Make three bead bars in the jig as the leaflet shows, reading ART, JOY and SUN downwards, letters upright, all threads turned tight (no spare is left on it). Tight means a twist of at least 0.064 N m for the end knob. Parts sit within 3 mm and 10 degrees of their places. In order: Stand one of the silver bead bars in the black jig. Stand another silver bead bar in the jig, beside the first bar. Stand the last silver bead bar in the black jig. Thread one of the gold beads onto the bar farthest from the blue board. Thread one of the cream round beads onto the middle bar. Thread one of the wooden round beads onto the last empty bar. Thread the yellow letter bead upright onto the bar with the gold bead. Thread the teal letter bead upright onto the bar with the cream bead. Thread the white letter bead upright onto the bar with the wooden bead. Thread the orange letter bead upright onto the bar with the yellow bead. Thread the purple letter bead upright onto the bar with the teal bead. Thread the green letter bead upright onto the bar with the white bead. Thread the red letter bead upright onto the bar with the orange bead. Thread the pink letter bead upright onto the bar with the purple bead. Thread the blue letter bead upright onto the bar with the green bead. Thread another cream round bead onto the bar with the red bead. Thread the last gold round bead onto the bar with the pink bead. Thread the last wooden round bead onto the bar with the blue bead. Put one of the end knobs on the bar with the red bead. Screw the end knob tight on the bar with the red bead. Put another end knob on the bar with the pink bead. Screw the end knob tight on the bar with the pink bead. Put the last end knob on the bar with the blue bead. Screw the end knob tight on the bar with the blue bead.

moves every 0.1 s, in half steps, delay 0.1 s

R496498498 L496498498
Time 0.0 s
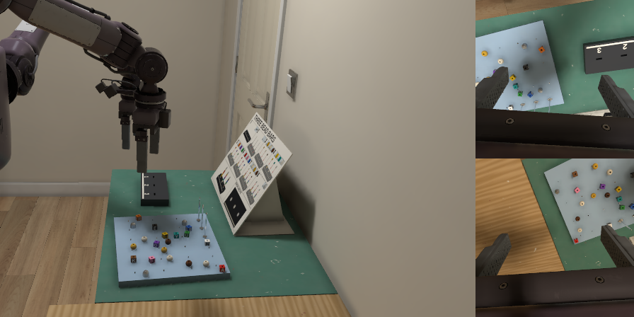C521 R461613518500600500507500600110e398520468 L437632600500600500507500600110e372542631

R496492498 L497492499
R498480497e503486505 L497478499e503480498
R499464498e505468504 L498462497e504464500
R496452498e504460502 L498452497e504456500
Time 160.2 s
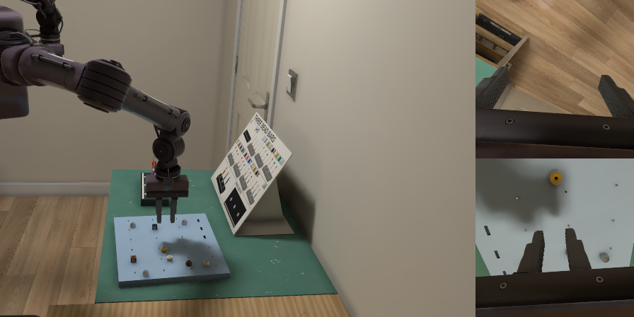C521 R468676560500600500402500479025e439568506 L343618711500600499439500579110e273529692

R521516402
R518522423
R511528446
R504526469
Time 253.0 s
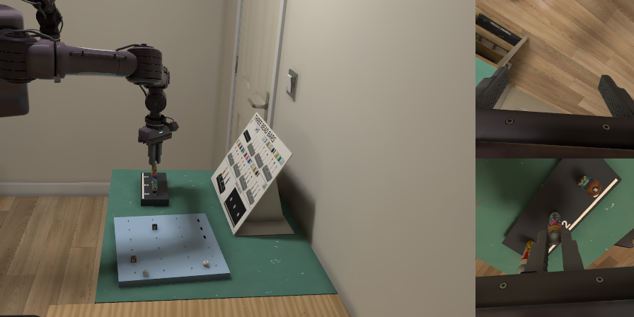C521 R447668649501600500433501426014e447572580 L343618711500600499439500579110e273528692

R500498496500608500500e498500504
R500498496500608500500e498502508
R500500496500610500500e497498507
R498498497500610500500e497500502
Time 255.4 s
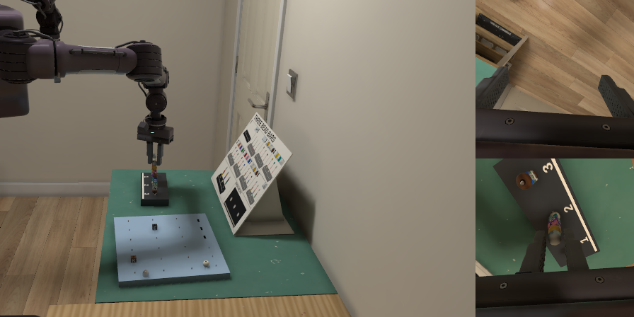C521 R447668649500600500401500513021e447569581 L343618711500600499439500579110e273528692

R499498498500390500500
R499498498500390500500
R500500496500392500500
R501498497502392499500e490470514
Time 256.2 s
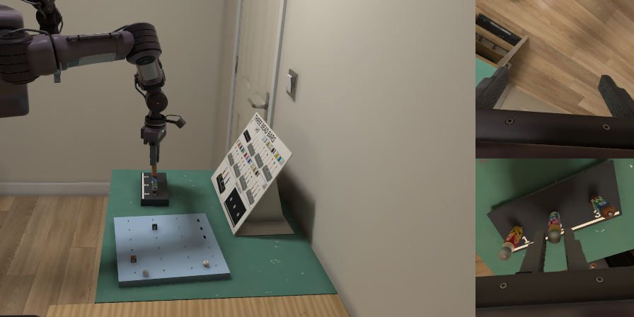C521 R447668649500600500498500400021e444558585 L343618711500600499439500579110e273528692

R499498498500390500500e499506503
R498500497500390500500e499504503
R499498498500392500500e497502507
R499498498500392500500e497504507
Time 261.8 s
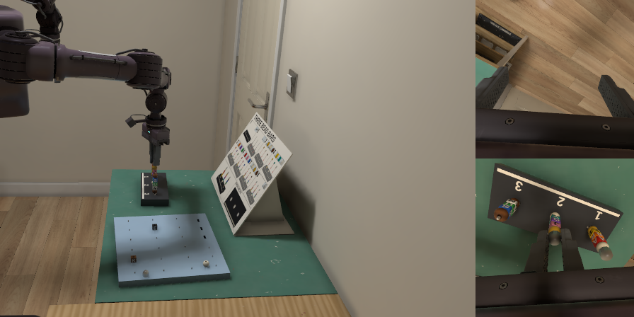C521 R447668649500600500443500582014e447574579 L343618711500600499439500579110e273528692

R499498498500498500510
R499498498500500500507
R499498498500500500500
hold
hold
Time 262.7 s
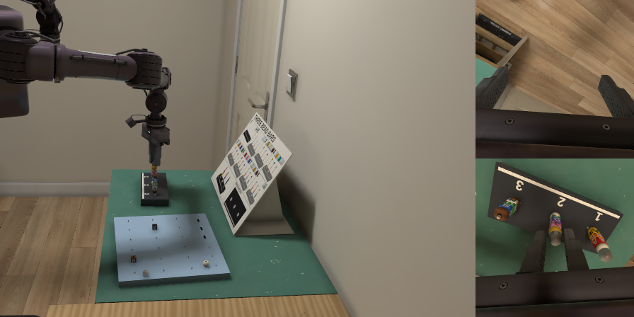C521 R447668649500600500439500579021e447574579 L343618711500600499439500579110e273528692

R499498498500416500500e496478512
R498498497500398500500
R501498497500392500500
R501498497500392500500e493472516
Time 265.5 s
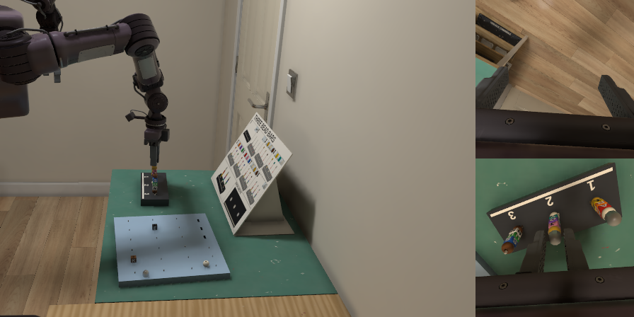C521 R447668649500600500505500600021e442554587 L343618711500600499439500579110e273528692

hold
hold
R499498498500500500488
R499498498
hold
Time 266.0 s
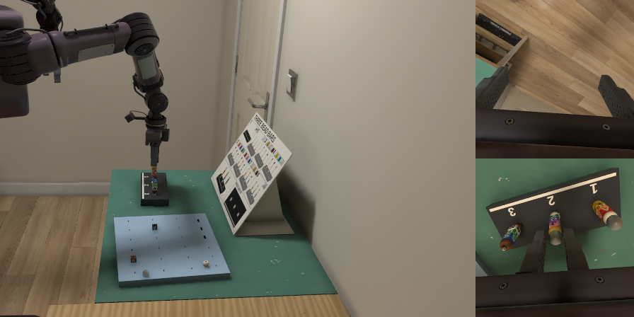C521 R447668649500600500501500600021e441553588 L343618711500600499439500579110e273528692

hold
hold
hold
R500498496500506500494
R500498496500532500500
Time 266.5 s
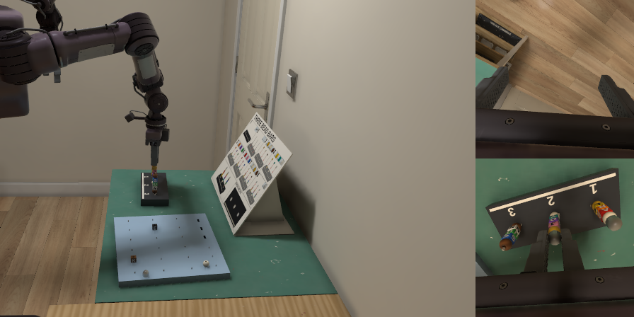C521 R447668649500600500501500600015e441553588 L343618711500600499439500579110e273528692

R501498497500560500500
R501500497500584500500
R500500496501602502500
R498500497500608500500
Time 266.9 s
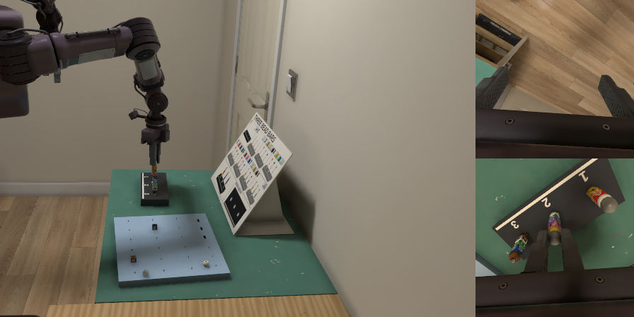C521 R447668649500600500542500591015e443557586 L343618711500600499439500579110e273528692

R498498497500608500500
R498498497500608500500
R501500497500610500500
R499500498500608500500
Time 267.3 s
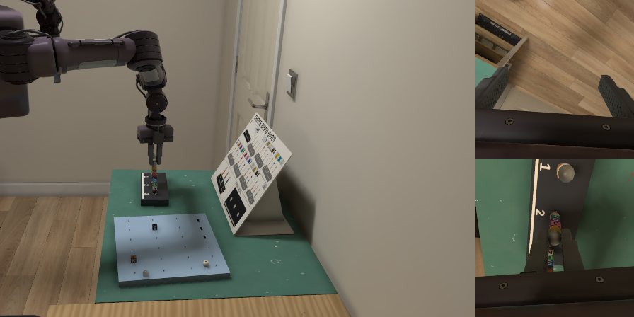C521 R447668649500600500595500530015e446564583 L343618711500600499439500579110e273528692

R498498497500608500500
R500498496500610500500
R501500497500610500500e499520498
R501500497500608500500e499510506
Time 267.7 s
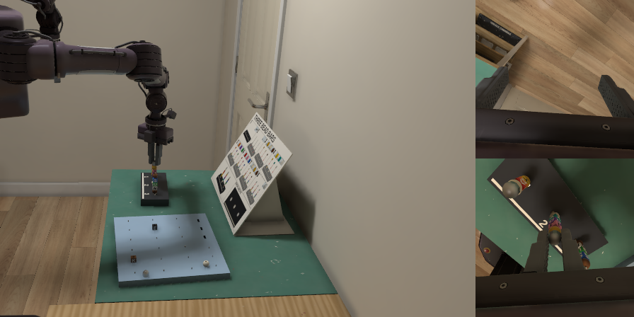C521 R447668649500600500586500449015e447570581 L343618711500600499439501579110e273528692

R498498497499608498500e497506502
R498498497499608498500e497502502
R501500497500610500500e497498502
R501500497500610500500e497500507
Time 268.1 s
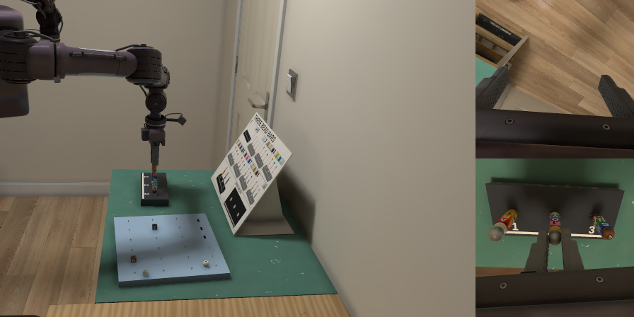C521 R447668649500600500520500402015e447572580 L343618711500600499439500579110e273528692

R500498496500608500500e499502506
R500498496500608500500e499502506
R500498496500610500500e499504506
R498500497500610500500e498506508
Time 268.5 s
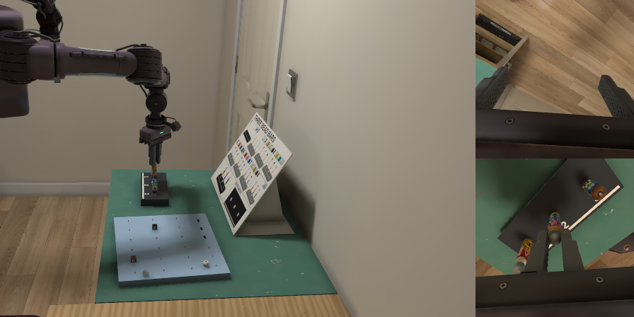C521 R447668649500600500441500419015e447572580 L343618711500600499439500579110e273528692

R498500497500608500500e497498511
R498498497500608500500e498502508
R500498496500610500500e499506506
R500498496500610500500e498502508
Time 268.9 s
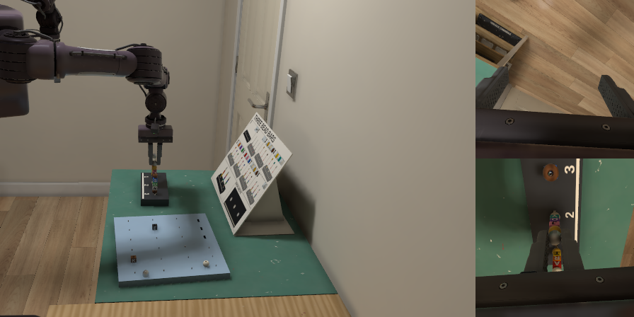C521 R447668649500600500400500490015e447572580 L343618711500600499439501579110e273528692

R499498498501608502500e498502508
R499500498501602502500
R501498497500590500500
R500498496500554500500
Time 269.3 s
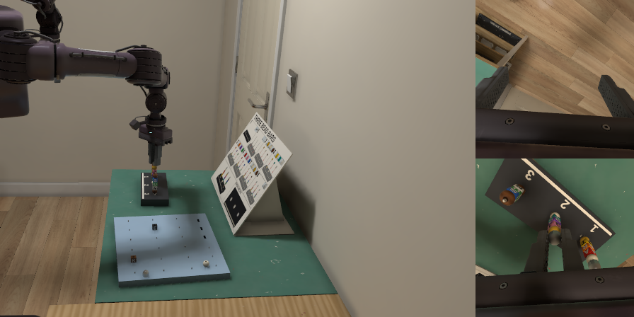C521 R447668649500600500425500566015e447573580 L343618711500600499439500579110e273528692

hold
hold
hold
R499500498500500500510
R499500498500500500507
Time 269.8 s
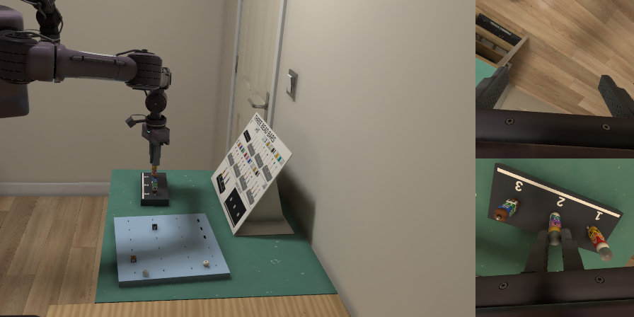C521 R447668649500600500443500582015e447575579 L343618711500600499439500579110e273528692

hold
hold
R500498496500484500500
R500498496500456500500e498486508
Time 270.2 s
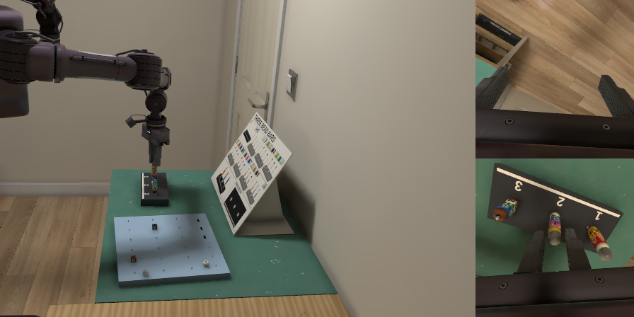C521 R447668649500600500443500582023e447575579 L343618711500600499439500579110e273528692

R499498498500426500500
R499498498502404499500
R500498496500394500500e496472512
R501498497500392500500
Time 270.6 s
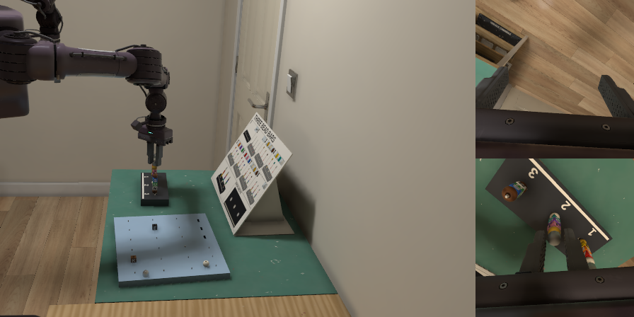C521 R447668649500600500409500542022e447571580 L343618711500600499439500579110e273528691

R499498498500392500500
R498498497500392500500e494474513
R501498497500392500500
R501498497500390500500
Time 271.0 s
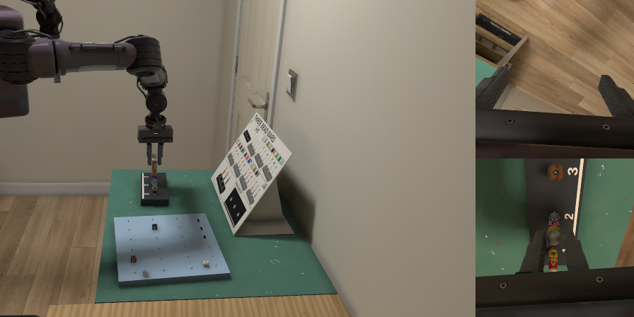C521 R447668649500600500408500462022e446565583 L343618711500600499439500579110e273528692

R498498497500390500500e489466516
R498498497500392500500
R501498497500392500500e495492508
R501500497500390500500e502506499
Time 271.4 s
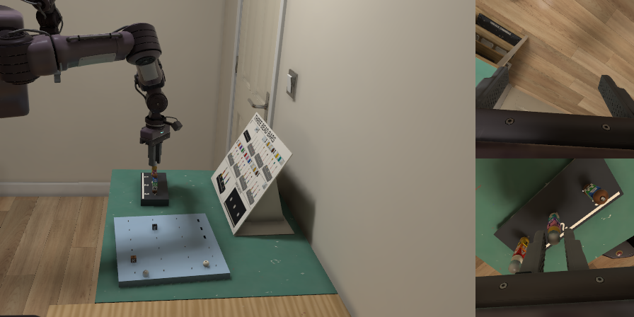C521 R447668649500600500467500406022e444558586 L343618711500600499439500579110e273528692

R501500497500392500500e499506503
R501498497500392500500e499504503
R498498497500392500500e498498504
R498498497501392502500e498500504
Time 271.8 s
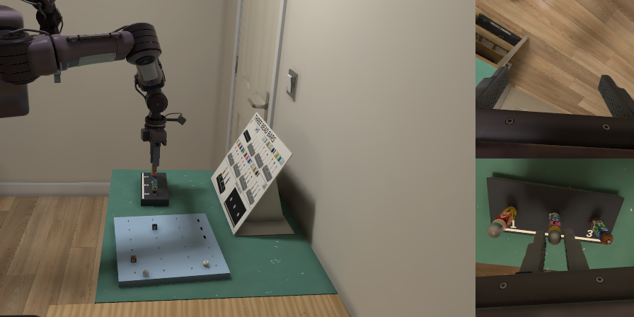C521 R447668649500600500548499412022e444559585 L343618711500600499439500579110e273528692

R498498497500390500500e502508499
R501498497500390500500e502506499
R501500497500392500500e497502507
R501500497500392500500e498498504
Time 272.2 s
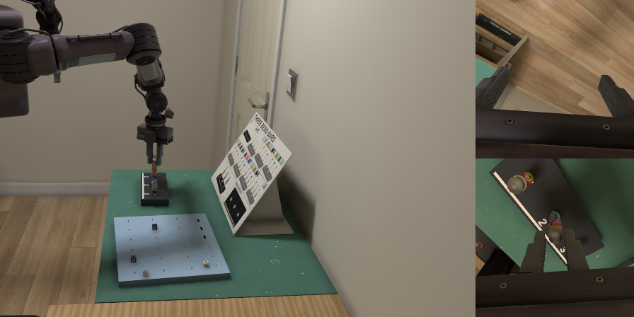C521 R447668649500600500597500477022e444559585 L343618711500600499439500579110e273528692

R499498498500390500500e499506503
R498498497500390500500
R500498496500392500500e495496508
R499498498500392500500
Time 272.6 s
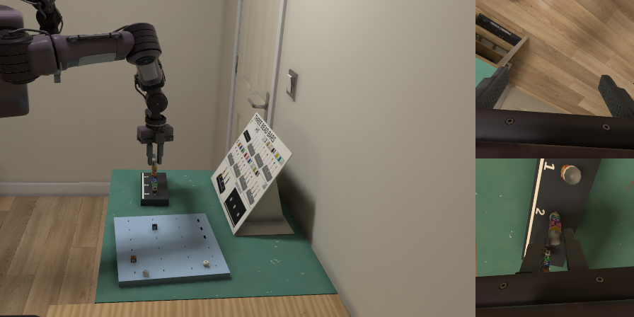C521 R447668649500600500582500557022e444558586 L343618711500600499439500579110e273528692

R499500498500394500500
R499498498500400500500
R500498496500428500500
R500498496500468500500
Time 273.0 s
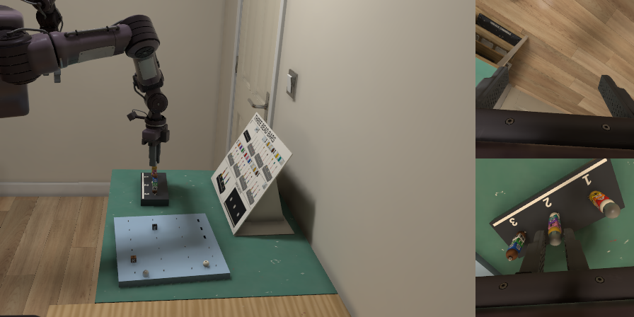C521 R447668649500600500516500599022e442554588 L343618711500600499439500579110e273528692

hold
hold
R501498497501500502488
hold
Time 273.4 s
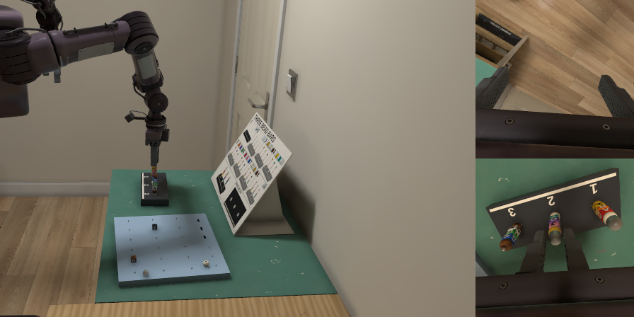C521 R447668649500600500502500600022e441552588 L343618711500600499439500579110e273528692

hold
hold
hold
hold
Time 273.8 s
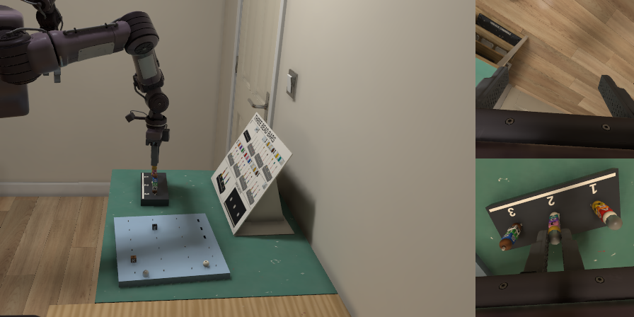C521 R447668649500600500501500600015e441552588 L343618711500600499439500579110e273528692

R498500497500506500494
R498500497500530500500
R500500496500558500500
R501500497500584500500
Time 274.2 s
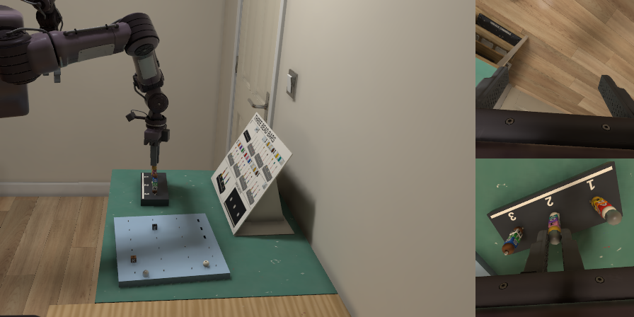C521 R447668649500600500518500598015e442553588 L343618711500600499439500579110e273528692

R501500497500602500500
R500500496500606500500
R498500497500606500500
R499500498500608500500
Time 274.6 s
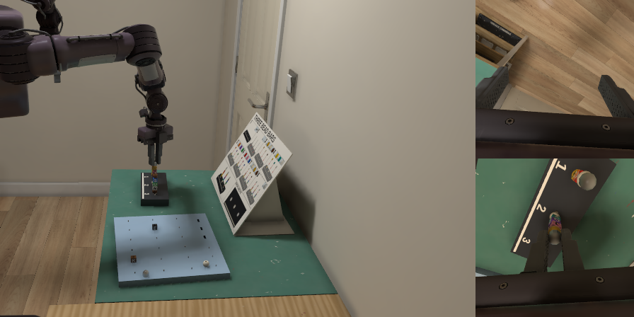C521 R447668649500600500581500559015e444559585 L343618711500600499439501579110e273528692

R501500497500608500500
R500500496500608500500
R500500496500608500500
R500500496500608500500
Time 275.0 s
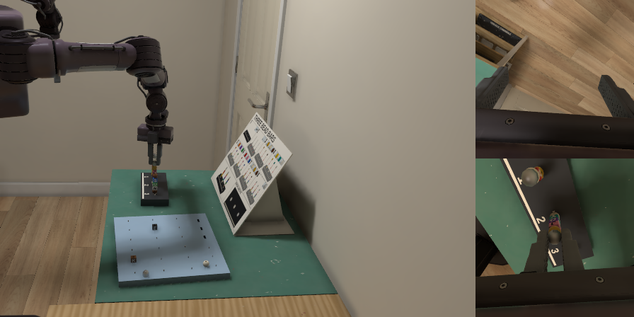C521 R447668649500600500598500480015e446566582 L343618711500600499439501579110e273528692

R498500497500608500500
R499500498500608500500e498518501
R501500497500608500500e498508508
R500500496500608500500e499502506
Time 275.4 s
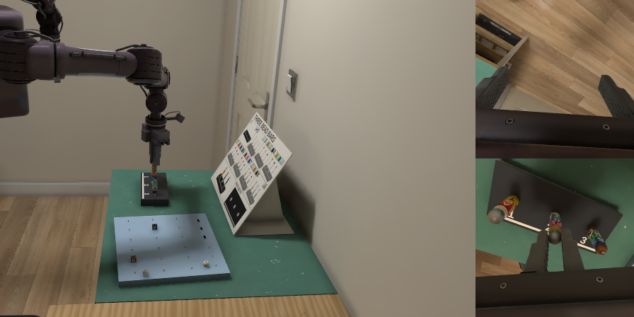C521 R447668649500600500551500414015e447572580 L343618711500600499439500579110e273528692

R500500496500608500500e499502506
R501500497500608500500e497496511
R499500498500608500500
R498498497500602500500e499506506
